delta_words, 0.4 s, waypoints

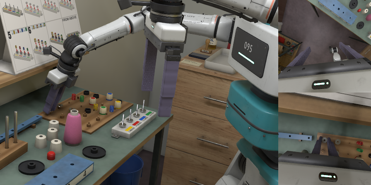R -243 665 1501, -31 94 15, 44 0 90, 24. L 72 354 908, 0 100 0, -23 0 97, 128. Camera 696, 4 36 93, 99 -11 0

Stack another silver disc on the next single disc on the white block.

R right 19 up 60 near 1 tipaway 0 close 24 L right 0 tipaway 0
